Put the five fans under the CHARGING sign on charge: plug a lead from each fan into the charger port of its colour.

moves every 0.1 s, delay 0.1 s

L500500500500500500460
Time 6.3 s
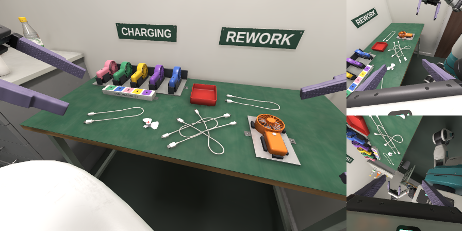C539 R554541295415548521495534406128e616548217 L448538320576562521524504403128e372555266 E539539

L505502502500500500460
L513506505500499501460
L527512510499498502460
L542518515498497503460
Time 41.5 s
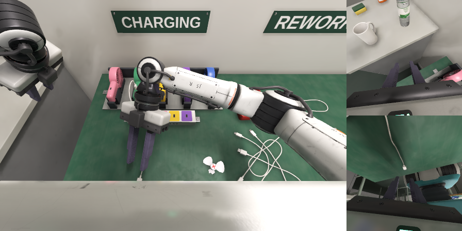C558 R471616278482572432593490466038e553574298 L398589326445582519533500594038e373529270 E500558

R500517495501489507500
R500509497500495503500
R500503499500499501500
hold
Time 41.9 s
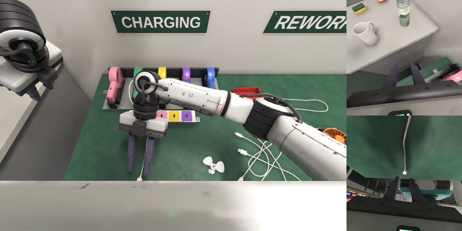C558 R471622276486570430598499480038e552575297 L398589326445582519533500594038e373529270 E500558

hold
R499505496500499500491
R498511491501498500500
R497518488501497500500
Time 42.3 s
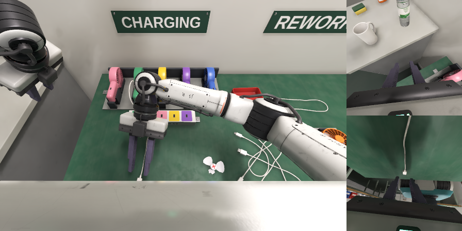C558 R471624275486571430598500480038e551577296 L398589326445582519533500594038e373529270 E500558

R497521488500496500500
R498518492
R499512497
R500507499
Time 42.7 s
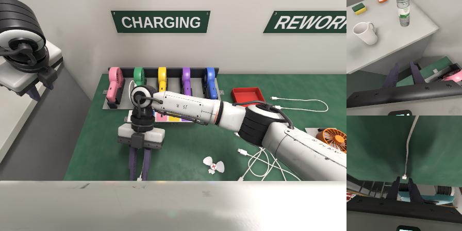C558 R470631271489571430599500484029e549579294 L398589326445582519533500594038e373529270 E500558

hold
hold
R500499500500500500471
hold
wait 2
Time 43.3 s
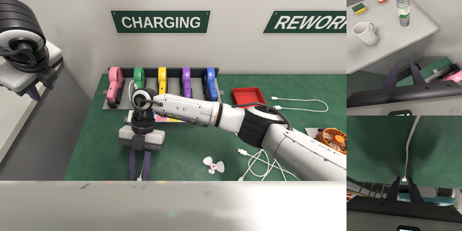C558 R470632270489571430599500484029e549579294 L398589326445582519533500594038e373529270 E500558

hold
hold
hold
hold
R499492504500501500500
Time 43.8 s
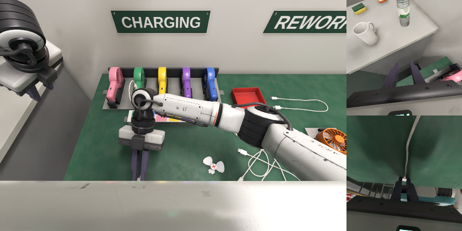C558 R470632270489571430599500484015e549579294 L398589326445582519533500594038e373529270 E500558

R498484509500503498500
R498479512500511492500
R497477513500521486500
R497477512499526484500
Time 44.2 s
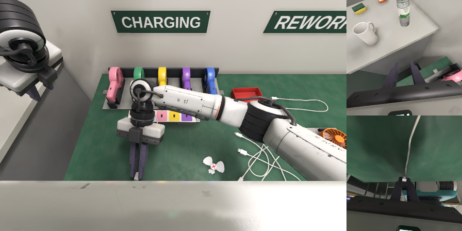C558 R469624275486573433594489468015e550575297 L398589326445582519533500594038e373529270 E500558

R498478512498528483500
R498479512497528483500e511493505
R497479512497528484500
R498478511497529484500
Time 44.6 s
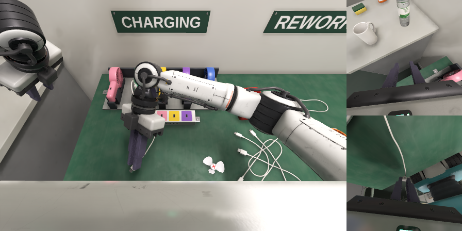C558 R468614280477575439567467434015e555571299 L398589326445582519533500594038e373529270 E500558

R498478512496530484500
R498479512494530485500
R498479512494529486500
R498479513494529487500
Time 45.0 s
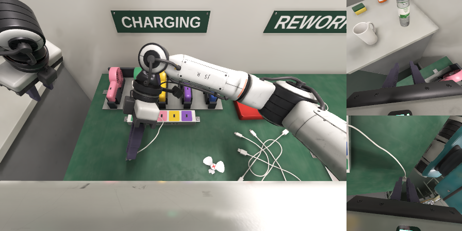C558 R467605285469578446523451416015e560566302 L398589326445582519533500594038e373529270 E500558

R498480515493530487500
R498482517492530488500
R498484519491530488500
R498486521491530489500
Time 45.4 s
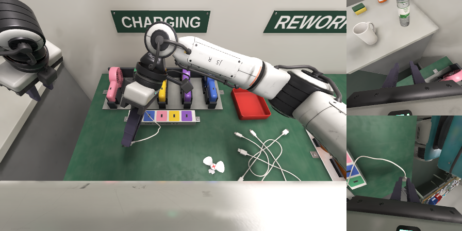C558 R466597293460579453475442423015e563561304 L398589326445582519533500594038e373529270 E500558

R498490523491530490500
R498494525490530490500
R498497526489530491500
R498498526489530492500
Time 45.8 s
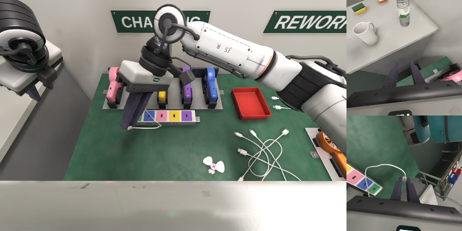C558 R465593303453579461436439453015e566557305 L398589326445582519533500594038e373529270 E500558

R498499526489530492500
R498500526488531493500
R498500526488531494500e503500500
R498500526487530494500
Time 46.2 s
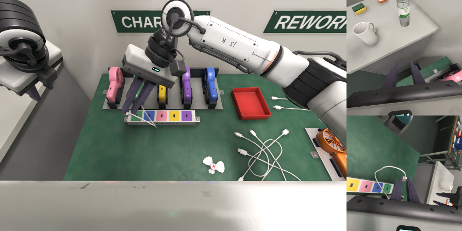C558 R464593315446579471418443498015e568556305 L398589326445582519533500594038e373529270 E500558

R498501526486529495500
R498503525486529496500
R498506524486530497500
R499513518485530497500
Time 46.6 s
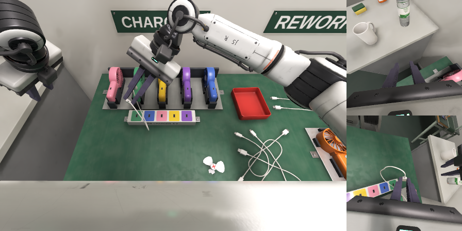C558 R463594326440577480425453546015e569556305 L398589326445582519533500594038e373529270 E500558

R499520512484529498500
R499523506484529499500
R499523503484529500500
R499524502483528500500
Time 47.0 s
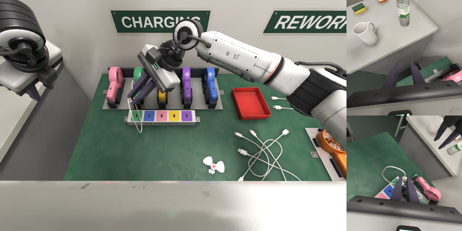C558 R463604329434575489453471583015e573562302 L398589326445582519533500594038e373529270 E500558

R499524501482528501500
R499524501483527502500
R499523501484525503500
R500521502489517502500
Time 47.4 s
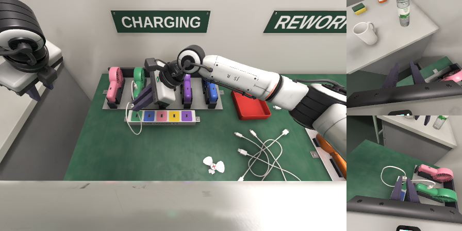C558 R462614330430571498491494599015e577569298 L398589326445582519533500594038e373529270 E500558

R500518501494509501500
R500511500
hold
hold
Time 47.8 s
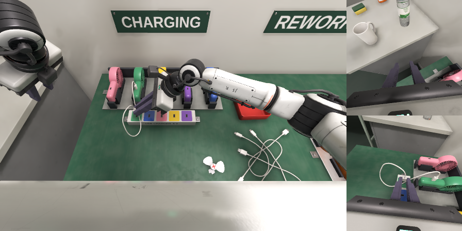C558 R462619330429570500499499600015e577572297 L398589326445582519533500594038e373529270 E500558

hold
R500504500
R500507500499500500500
R500507499
R500505500
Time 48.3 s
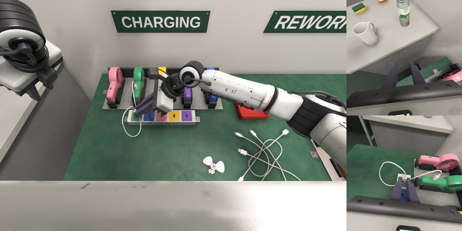C558 R462622330429570499499500600015e577573296 L398589326445582519533500594038e373529270 E500558

R500506500
R500506500
R500506500
R500507500
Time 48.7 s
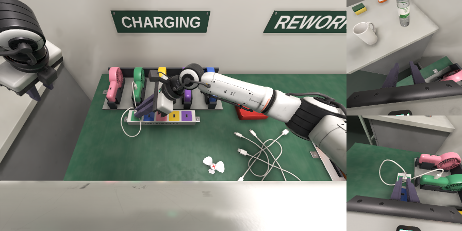C558 R462623330429570499499500600015e577574296 L398589326445582519533500594038e373529271 E500558

R500507500500500499500
hold
hold
R501509500
R501512500
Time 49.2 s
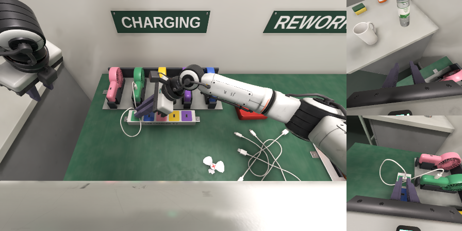C558 R462624330428570499499500600015e576574296 L398589326445582519533500594038e373529271 E500558

R501514500
R501516500
R501519500
R501518499
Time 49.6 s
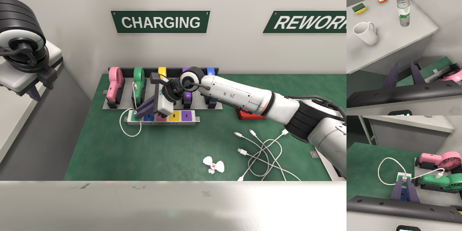C558 R462625331427569499499500600015e576575295 L398589326445582519533500594038e372529271 E500558

hold
hold
R501520499
R501522499
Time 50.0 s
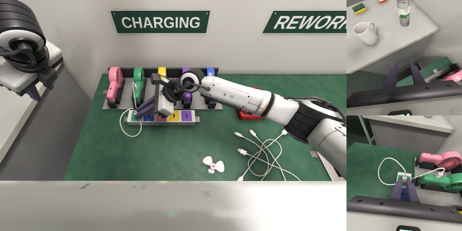C558 R462625331427568499499500600015e576576295 L397588326445582519533500594038e372529271 E500558

hold
hold
R501516499
R501510499
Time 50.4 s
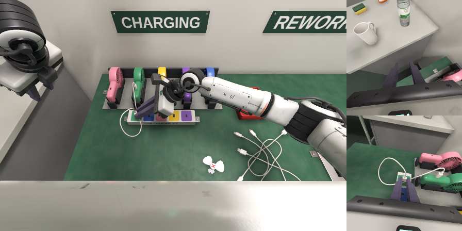C558 R462625331427568499499500600015e576576295 L397588326445582519533500594038e372529271 E500558

R501504499
R501498500
R501497500
hold
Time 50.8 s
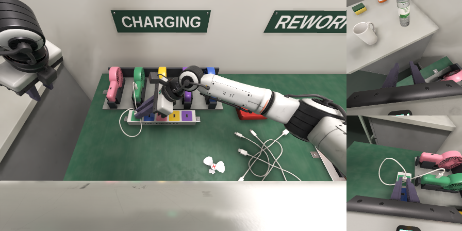C558 R462625330429571499499500600015e576574296 L398589326445582519533500594038e373529270 E500558

hold
R500500500
hold
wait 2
R501500500500500500523
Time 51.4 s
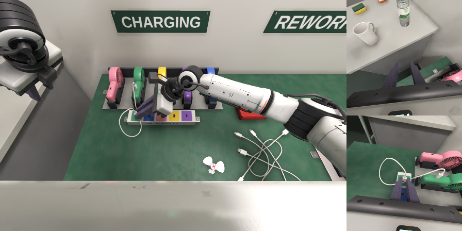C558 R462625330429571499499500600015e576574296 L398589326445582519533500594038e373529270 E500558

hold
hold
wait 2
R500500499
hold
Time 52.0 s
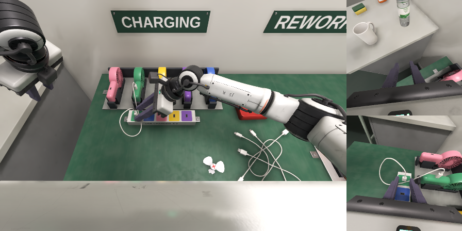C558 R462625330429571499499500600038e576574296 L398589326445582519533500594038e373529270 E500558

hold
hold
R506492500
R513482500
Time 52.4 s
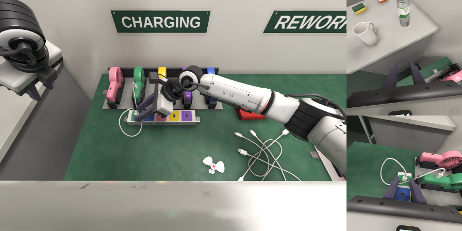C558 R463624330429571499499500600038e577574296 L398589326445582519533500594038e373529270 E500558

R523470501502499500500
R530462501505496499500
R529458501513492498500
R525460501520488497500
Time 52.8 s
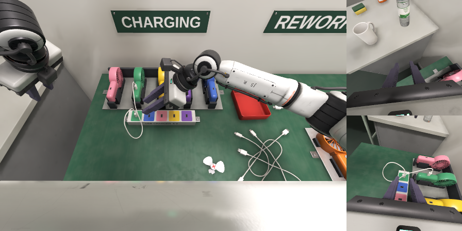C558 R474608331430572502493490599038e588566296 L398589326445582519533500594038e373529270 E500558

R529472497523485495500
R537485493524485494500
R543498491524485494500
R545505490523484493500
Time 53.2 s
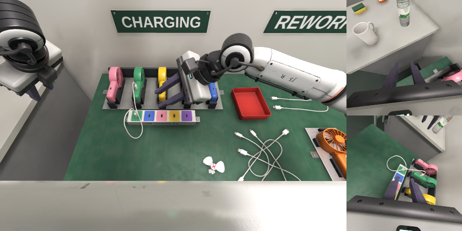C558 R490600328434574514470457585038e603560290 L398589326445582519533500594038e373529270 E500558

R545509489522484492500
R545509489522485491500
R546509490522485490500e534486465
R546509490521485489500e532483463
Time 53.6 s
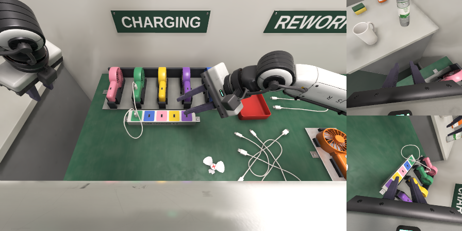C558 R510604324439575526446437557038e619555275 L398589326445582519533500594038e373529270 E500558

R546508490521484489500
R546509489521484488500
R546509489520485487500
R545509489520485486500
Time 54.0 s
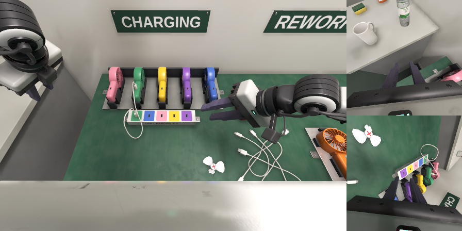C558 R531607320445575537426436521038e631548256 L398588326445582519533500594038e373529270 E500558

R546508490519484486500
R546508490519484485500
R546508490519485484500
R546508489518485484500
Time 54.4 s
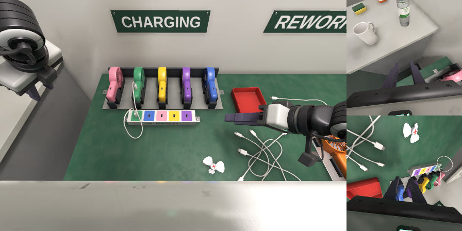C558 R551611315452574547413454485038e636537236 L398588326445582519533500594038e373529270 E500558

R546508489517485483500
R546509490517485482500
R544512491516486482500
R540515493514487483500
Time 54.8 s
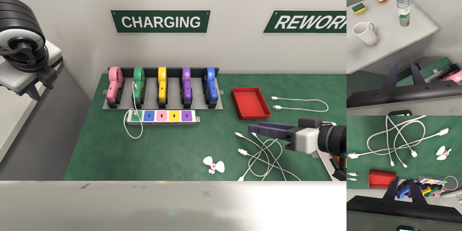C558 R571615311460572557411485456038e636525223 L398589326445582519533500594038e373529270 E500558

R526517497510491488500
R512516501505495494500
R503509503502498497500
R501504501
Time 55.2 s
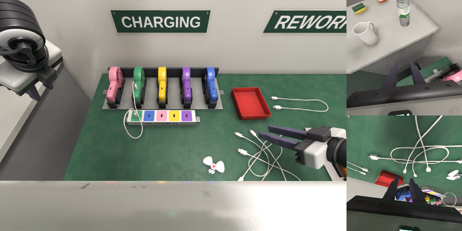C558 R578621311462570560415500447038e636527221 L398588326445582519533500594038e373529270 E500558

hold
hold
R498505504500501500491
R495512508
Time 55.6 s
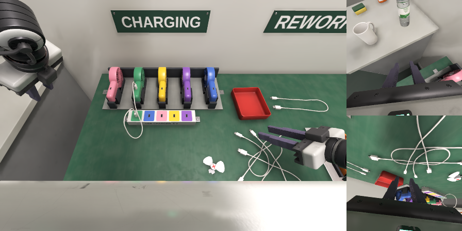C558 R578622311463571560415500448038e636528221 L398589326445582519533500594038e373529270 E500558

R493519510500501500500
R494523509499502500500
R496519506e501516513 Le500500501
R499513503e500512505 Le500500501
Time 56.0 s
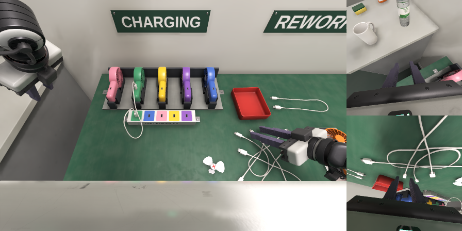C558 R576630315464571561414500449029e637535227 L398588326445582519533500594038e373529270 E500558

R500506501
hold
R499501499
R499500500500500500471
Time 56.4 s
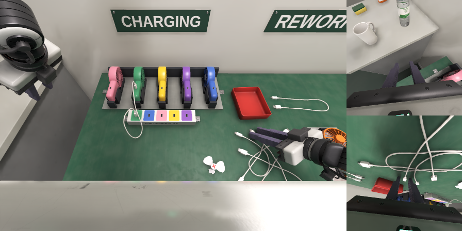C558 R576632315464571561414500449029e637537228 L398588326445582519533500594038e373529270 E500558

hold
R500500500
hold
hold
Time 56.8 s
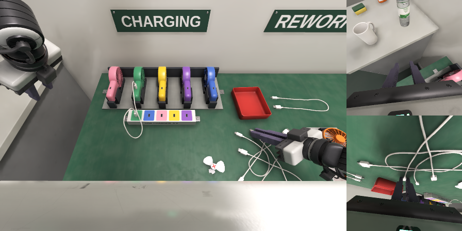C558 R575632315464571561414500449011e637537228 L398588326445582519533500594038e373529270 E500558

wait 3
R501491500
R502480501498503501500
R506471504493512503500
R511466508488520506500
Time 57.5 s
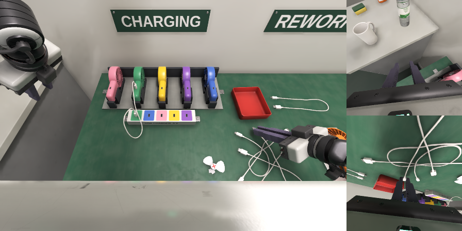C558 R577624316468573560410496457011e636535224 L398588326445582519533500594038e373529270 E500558

R516467512485525507500
R520471515485527508500
R523476520485528509500
R524480524484528510500
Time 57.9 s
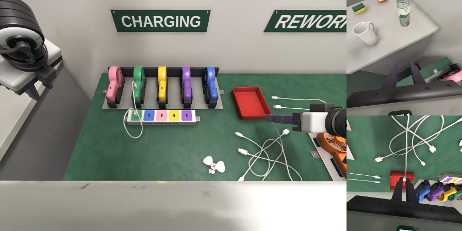C558 R585611323481583552402479497011e637535227 L398588326445582519533500594038e373529270 E500558

R522486528484527510500
R516492531485527510500
R501498533485527511500e494497552 Le500500499
R486500533485526512500
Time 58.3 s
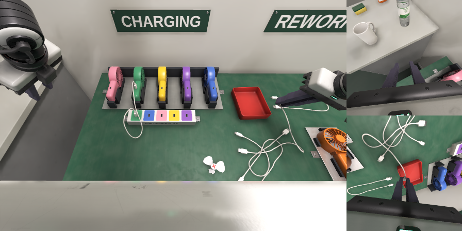C558 R591608336485592537415468542011e635536245 L398588326445582519533500594038e373529270 E500558

R473500528485525513500
R464502521484524514500
R460500518484524515500
R458497516484523517500
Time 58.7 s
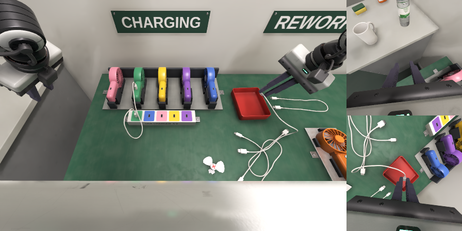C558 R576608346476595521444469577011e628536267 L398589326445582519533500594038e373529270 E500558

R456494514484521518500e482501532
R455492513484520520500e483500527
R455488513484518521500e483506523
R455487512484516522500e483509522
